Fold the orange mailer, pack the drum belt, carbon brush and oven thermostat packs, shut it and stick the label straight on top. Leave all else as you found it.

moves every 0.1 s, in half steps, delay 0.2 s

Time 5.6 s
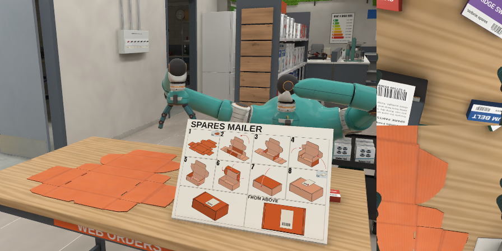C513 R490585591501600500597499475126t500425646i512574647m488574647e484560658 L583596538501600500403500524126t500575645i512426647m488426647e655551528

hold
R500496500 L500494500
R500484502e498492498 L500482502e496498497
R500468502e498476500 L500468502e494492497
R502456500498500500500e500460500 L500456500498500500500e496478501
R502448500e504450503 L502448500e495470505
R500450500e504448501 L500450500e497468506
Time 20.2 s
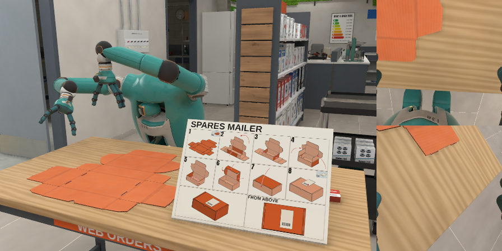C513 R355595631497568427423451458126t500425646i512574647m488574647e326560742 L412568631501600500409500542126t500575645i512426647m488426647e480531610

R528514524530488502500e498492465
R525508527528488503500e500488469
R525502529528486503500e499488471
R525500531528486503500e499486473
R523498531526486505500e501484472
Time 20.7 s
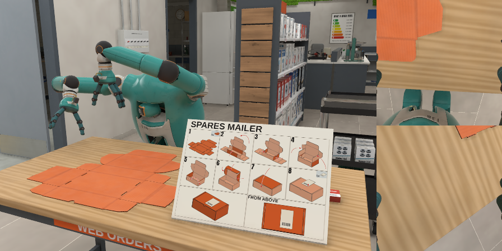C513 R363598638502586448429464439126t500425646i512574647m488574647e326557733 L412568630501600500409500542126t500575645i512426647m488426647e480531610

R521496530524486504500e500486476
R518494532524486504500e502482476
R516494532524486504500e502480476
R513490529522486504500e502482478
R511492528520486504500e502488480
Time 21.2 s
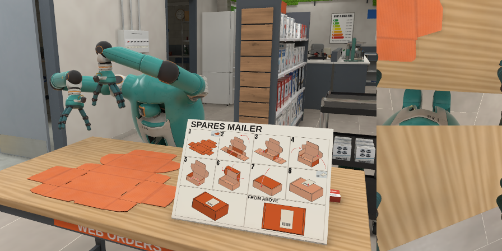C513 R369598647504596471440479423126t500425646i512574647m488574647e326552726 L412568631501600500409501542126t500575645i512426647m488426647e480531610

R509490526517488505500e503484484 Le500500500
R509490526515490505500e505482487
R508490524514490503500e504488489
R505490519514490503500e502492488
R503490517511492504500e502490490
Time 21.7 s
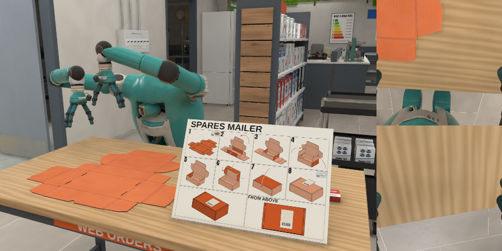C513 R372595656502599488450491414126t500425646i512574647m488574647e327547722 L412568631501600500409500542126t500575645i512426647m488426647e480531610

R503492515509494504500e501492492
R502494513508494501500e503490494
R500494508506496501500
R501496504
hold
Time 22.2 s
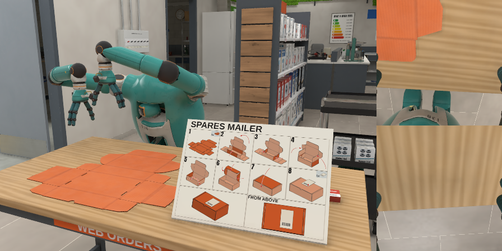C513 R373592660500600499457499410126t500425646i512574647m488574647e327545719 L412568631501600500409500542126t500575645i512426647m488426647e479532610

hold
L504514478500476500500e523478498
L508528457500450500500e537466497
L512532445500440500500e536482492
L512534447500442500500e527502489
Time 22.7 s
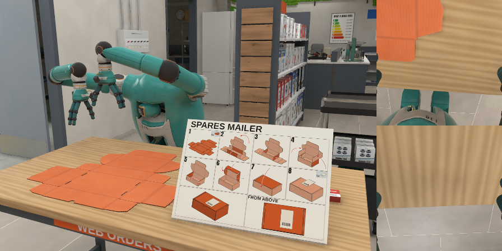C513 R373592661500600500458500409126t500425646i512574647m488574647e327544719 L412569629501600500407501536126t500575645i512426647m488426647e481529610

L510534449500442500500
L510532449500442500500
L512534447500442500500
L512532447500442502500
L512532449500442500500
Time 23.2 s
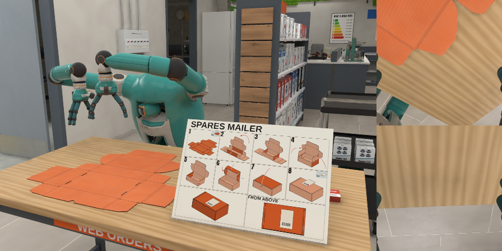C513 R373592661500600500458500409126t500425646i512574647m488574647e327544719 L415578614501600501402501480126t500575645i512426647m488426647e488529607

L510532449500442500500
L510534447498442500500
L512534449498442500500
L510532449500442500500
L510532447500442500500
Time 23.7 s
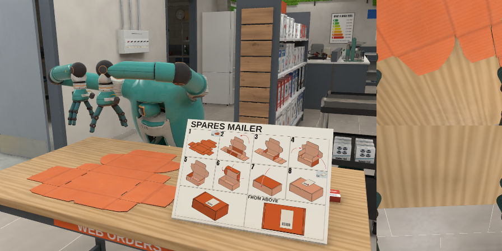C513 R373592661500600500458500409126t500425646i512574647m488574647e327544719 L418588600501600500428501431126t500575645i512426647m488426647e492533605

L510534449500442502500
L510532449500444502500
L512532449500442500500
L510534449500442500500
L509536453500442500500
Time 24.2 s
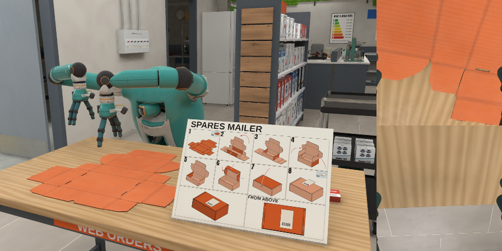C513 R373592661500600500458500409126t500425646i512574647m488574647e327544719 L421597586500600500476500403126t500575645i512426647m488426647e494538603

L506540456500442500500
L501546464498444500500
L497554471500444500500
L492560478500444500500
L491558484500450500500
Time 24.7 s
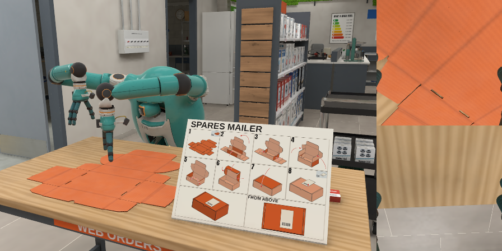C513 R373592661500600500458500409126t500425646i512574647m488574647e327544719 L423608573500600500531500405126t500575645i512426647m488426647e491544603

L491536492498470502500
hold
hold
hold
L500500500
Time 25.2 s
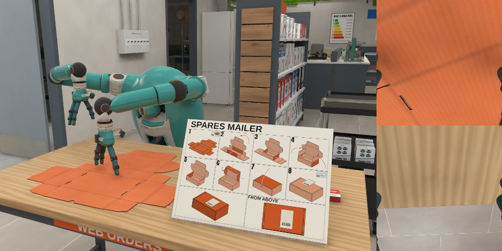C513 R373592661500600500458500409126t500425646i512574647m488574647e327544719 L421619570500600500562500422126t500575645i512426647m488426647e488550603

L500506500
L500512500
L500514500
L500512500
L500512500
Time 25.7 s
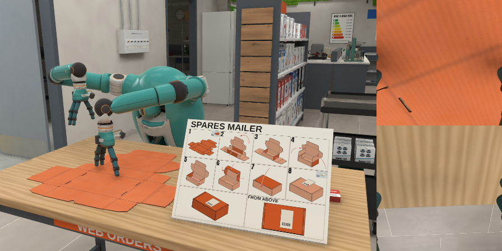C513 R373592661500600500458500409126t500425646i512574647m488574647e327544719 L421620570500600500562500421126t500575645i512426647m488426647e488551603

L500514500
L500514500
L500514502502502500500
R500500500 L492516509500514498500
L485516517500528498500
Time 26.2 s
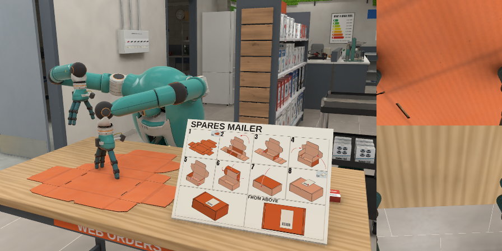C513 R373592661500600500458500409126t500425646i512574647m488574647e327544719 L421623570500600500562500421126t500576645i512426646m488426646e488553603

L481516523500536498500t500498501
L483514523500536498500t500497501
L483514523500536498500t500496502
L484514521498538498500t500495502
L486514520498538498500t500494503
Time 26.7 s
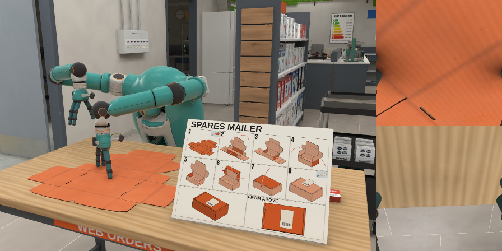C513 R373592661500600500458500409126t500425646i512574647m488574647e327544719 L418623573499600501540501408126t500578644i512426646m488426647e485553604

L488516518498538498500t500494503i500501501
L489516516498538498500t500494502
L491516515498538498500t500494502
L493516513498538498500t500494502
L496516511500538498500i500502501
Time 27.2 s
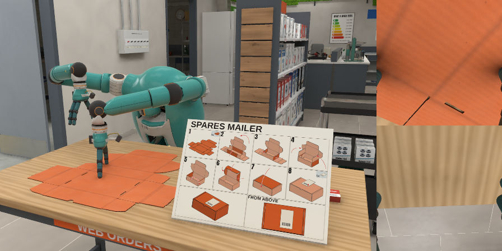C513 R373592661500600500458500409126t500425646i512574647m488574647e327544719 L414623577500600500508500400126t500576645i512425646m488426647e483554605

L498516510500538498500i500503501
L500516508498538500500i500504501
L501516506498540498500m500498499
L504516503498536498500t500498501i500505501
L504516501498524498500m500497499
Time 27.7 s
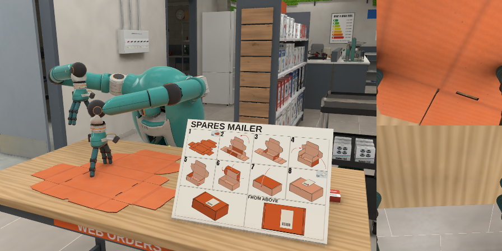C513 R373592661500600500458500409126t500425646i512574647m488574647e327544719 L412623579499600500480500402126t500574646i512424646m488428647e482554605

Li500505502
Lm500496499
Lt500499500
R499502494500496500500t500504500i500496500m500496500 Lt500500501i500505502
R501508472500484500500t500512500i500488500m500488500 Lt500501500m500496499
R504514448502472500500
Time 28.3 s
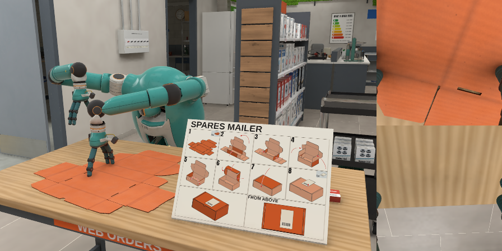C513 R373592661500600500458500409126t500425646i512574647m488574647e327544719 L412623579499600500465500406126t500573646i512425646m488427647e482554605

R504518436502466502500t500510499i500489499m500489499 Li500505502m500495498
R504518434500464502500t500507500i500489500m500489500 Lt500501499m500494498
R504518438498464502500t500506500i500489500m500489500
R502518437498464500500t500506500i500495500m500495500 Lt500502499i500505503
R502516435498464500500t500506500i500496500m500496500 Lm500494497
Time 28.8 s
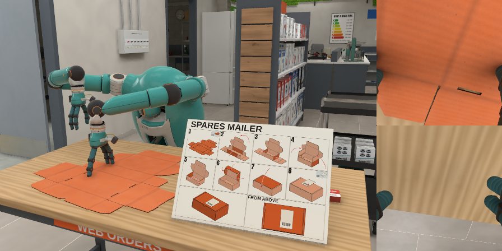C513 R374595650500600501478501402104t500438646i512559647m488559647e329550706 L412623579499600500465500406126t500573646i512426646m488428647e481554605

R504518436498464502500t500507500i500497500m500497500 Li500506502
R504518436500464502500t500503501i500493500m500493500 Li500506502m500493497
R504516436500464502500t500499500i500498500m500498500
R504516436498464502500t500500499i500499500m500499500 Lt500501499m500492497
R504518438498464502500t500514499i500491500m500491500
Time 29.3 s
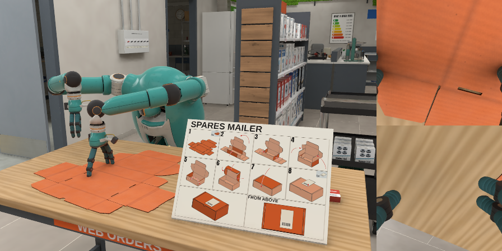C513 R374600631500600501517501401084t500448646i512549647m488549647e335555692 L412623579500600501465501406126t500575646i512426647m488428647e481554605

R504518436498464502500t500503500i500501500m500501500
R504518436498464502500 Lm500491496
R504518436500464502500t500495500 L506516501498504500500t500501500i500506502
R504518436500464502500
R504518436498464502500
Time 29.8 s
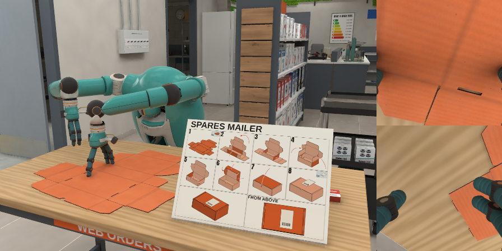C513 R375605615500600500546500411074t500454646i512545647m488545647e343558679 L412623579500600501465501406126t500575645i512426647m488428647e481554605

R504518438498464502500 Lm500490496
R503522442498464502500
R504528448498466502500 Lm500490495
R501544464500480502500 Lt500500501m500490495
R500556480500494500500e516518489 Li500507502m500489495
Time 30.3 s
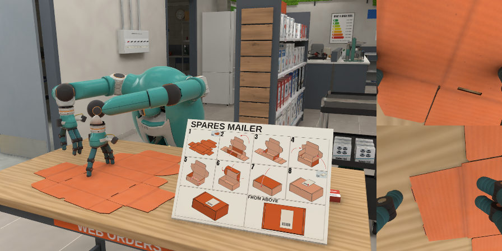C513 R376610597500600500576500435081t500450646i512549647m488549647e355560667 L412623579499600501464501407126t500575645i512426646m488427647e481554605

R500546492 L504514501
R501524496 L504512501
R500524498
R500530500 L506512501m500488495
R504520511500506500500 L506512501500510498500
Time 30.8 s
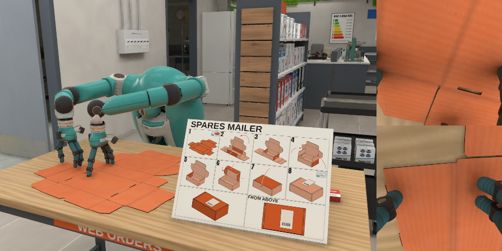C513 R376621591500600500582500442082t500450646i512549647m488549647e360564663 L412623580499600500464500407126t500575646i512426646m488427647e482554605

R508518524500516500500 L507512503500520498500t500500499
R513518537500526498500 L507512505498528498500t500500499i500506503
R522516547500532498500 L507512503498534500500m500501500
R529518550503536496500 L509512504498538500500m500508503
R534518549501536496500 L511512504498538500500m500509504
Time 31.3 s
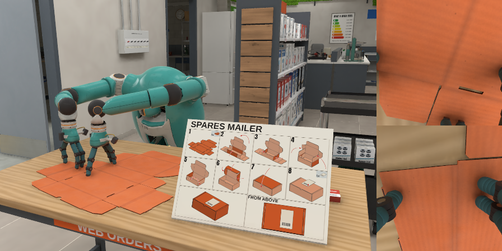C513 R378623595499600499575500434082t500450645i512550646m488549647e356566666 L413623580500600501454501411126t500576645i512427647m488417643e482554605

R536516545501536496500 L510510502498538502500t500498501
R538514546505536497500i500498501 L510510502498538502500i500506502
R543514543505536497500i500496501e492508509 L510510502498538502500m500502501
R546514539504536499500m500498500e495506505 L512512500498538502500t500498501m500502501
R548514535504536499500 L513512498498538502500
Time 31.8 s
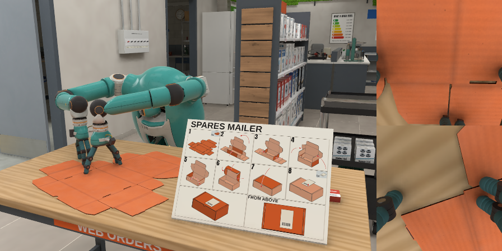C513 R387623607500600499549499413084t500450645i512551646m488550646e350568672 L414623582500600501427501431126t500576645i512426647m488425646e485554604

R549516534504534499500i500496500 L513512498498538502500t500498501i500505502
R551516530502534498500i500495500m500498500 L513512498498538502500
R554516526503536496500 L513512496498538502500t500498501
R555516522505536497500 L513512496500538502500i500504502
R558516519504536499500i500497501m500498501 L513512496500538502500
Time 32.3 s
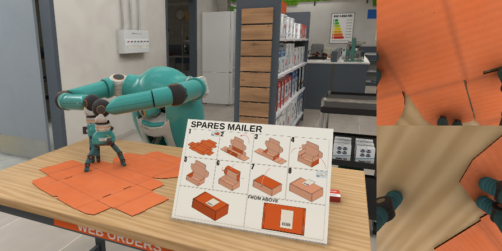C513 R397623615499600499521499402083t500450645i512550646m488550646e351570672 L416623583501600501410501456126t500575645i512427647m488426647e487554603

R558516517502534498500m500497501 L513512496498538502500
R559516513503534496500m500496501 L513512494498538502500i500504501
R560516507505536497500i500499501m500495501 L511512494500538502500
R560516503505536497500i500502500m500494501 L511512494502538502500m500502500
R561514499505534497500 L511512494500538502500i500503501
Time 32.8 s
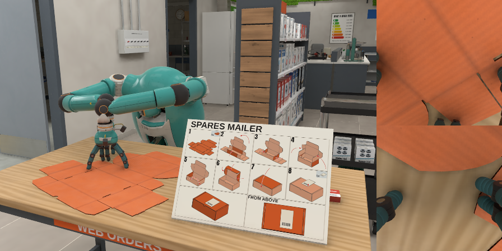C513 R413623619499600499484498401082t500450645i512546647m488552646e357572667 L419623583501600500400501492126t500575645i512427647m488426647e490554602

R558514495500534498500t500500501i500501499m500499500 L511512494500536502500
R550514495500528498500 L509512496502530502500
R536514494501520496500e525504488 L505512497502524500500
R521512496500510498500i500497500 L502512498m500502501
R512512500
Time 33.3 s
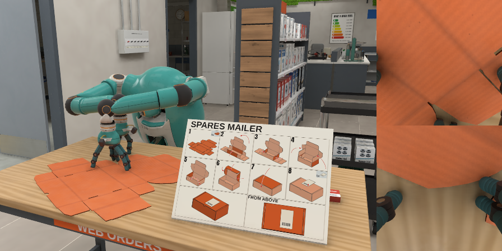C513 R427623619499600500454500411084t500450645i512551646m488549646e367574660 L421623582500600500403500523126t500575646i512426646m488426646e493555601

Ri500496500
Ri500495501 Lm500503502
R506508501t500503500 L502508498t500499500
R500480502t500507500i500492501m500493501 L501490496500496502500
R491452502t500512499i500489500m500490500 L499474496500486502500
R478446496496498499500t500513499i500489500m500489500 L499474496502468500500i500501501m500501501
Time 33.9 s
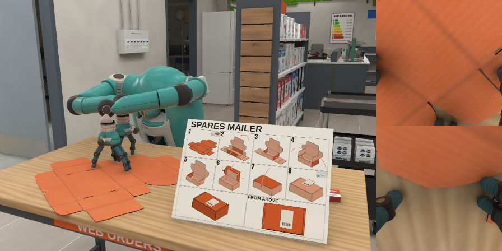C513 R429623618499600501449500414084t500450646i512552646m488551646e369574660 L422623582501600500404501528126t500575646i512426646m488426647e493554601

R464464485496498501500t500494500i500503500m500504500 L498488498502450500500t500501500i500498499m500499499
R440482471493498503500m500507500 L496498497500442500500i500497499m500498499
R423490457489498504500 L499500494500440500500
R415494454489498506500 L499502494500440500500
R413494451488498508500 L497500495500440500500e491490502
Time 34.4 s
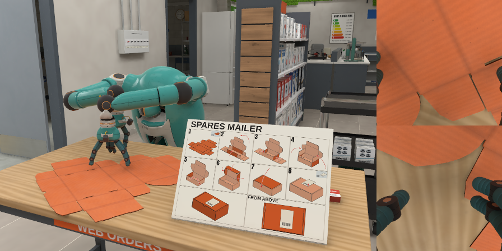C513 R421613615499600497451497413074t500454646i512546647m488545647e364568661 L421618581500600500400500493126t500575646i512428647m488427647e493552601

R413494451489496506500 L497500495500440500500
R413494453487496506500 L497500493500440500500
R413494453487498506500 L499504494502440500500
R415494452488498508500 L499500496502440500500
R415494452488498508500e483486513 L499500496500440500500
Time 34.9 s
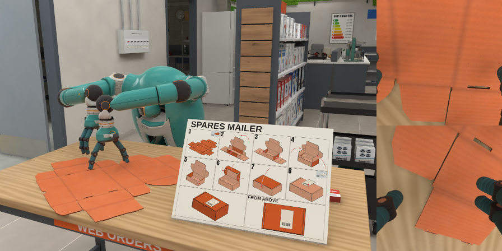C513 R397612602494599486454485413081t500450646i512548647m488548647e355565668 L421619579500600500421500439126t500575646i512426647m488426647e491551602

R413492451487498506500 L497500495500442500500
R413492453487496506500 L497502495500442500500
R413494453488496508500 L497500493500440500500
R415496454488498508500 L497500493502440500500
R417496454489498506500 L497500495502440500500
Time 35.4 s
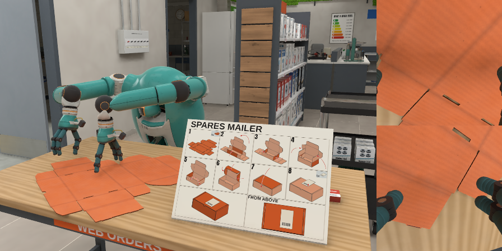C513 R372610588489596475457473414081t500450646i512548647m488548647e351563671 L420619578500600500466500406126t500575646i512426647m488426647e490551602

R432502463491498506500 L499502496500440500500
R450510472491498504500 L499502496500440500500
R473522483 L499502494500440500500
R485532491498500502500 L499504496500444500500
R495536495 L499514496500460500500
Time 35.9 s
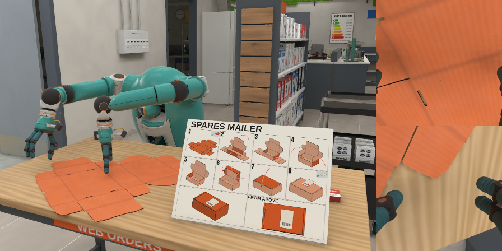C513 R353610577485593467461464415081t500450646i512548647m488548647e351563670 L419619577500600500523500403126t500575646i512426647m488426647e489550603

R498534498 L497524495500476500500
R500522500 L498518498
R500508500
L502502500500500500500
L500502500
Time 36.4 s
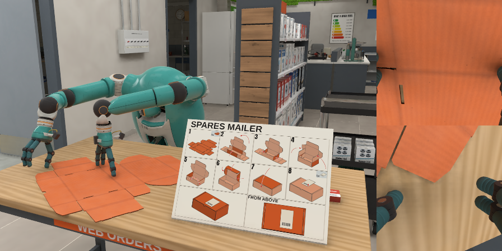C513 R350618576484593466462463416081t500450646i512548647m488548647e352567670 L419622575500600500553500415126t500575646i512426647m488426647e488552603

hold
hold
R500504500 L498502500
R500506500500502500500 L496504499
R504508503 L498506500502498500500
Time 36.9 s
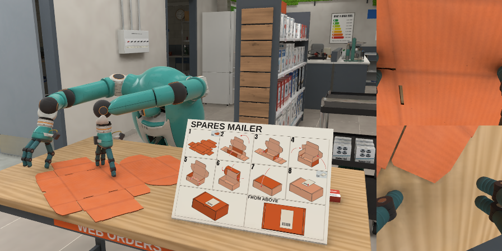C513 R351618576484593466461463416081t500450646i512548647m488548647e352567670 L419622575500600500553500415126t500575646i512426647m488426647e487552603

R509508506 L500508500
R511510506 L500508500500500500500
R513512507 L500508500
R513512507t500497500
R515510509t500495500 L500510500
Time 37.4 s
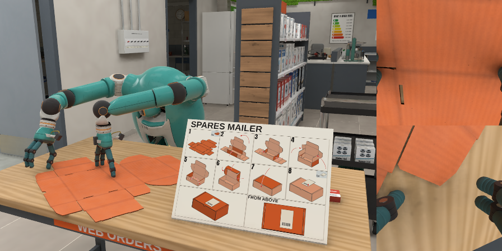C513 R352619577484593466461462416078t500453645i512548647m488548647e352568671 L418623575500600500554500416126t500576645i512426647m488426647e487553603

R512510521t500493500 L500510500500508500500t500499500
R512510535t500492500 L500508500500516500500i500499499
R516510554t500491500 L500508500500526500500
R526510570t500489500 L500508500500536500500t500498501
R535510576t500487500 L500508500500538498500m500501500
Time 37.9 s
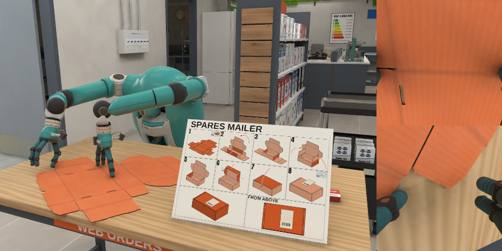C513 R356619583484593466461462416076t500456645i512548647m488548647e348569674 L419623575500600500547500412126t500576645i512425646m488425647e487553603

R539512572t500486500 L498508500500538498500i500501501
R546512570t500486499 L498508500500538500500t500497501
R552512569t500485499 L498508500500538500500i500502501
R557512566t500484499 L500508500500538500500m500502500
R560512560503500496500t500484499 L500508502500538500500t500497502m500503501
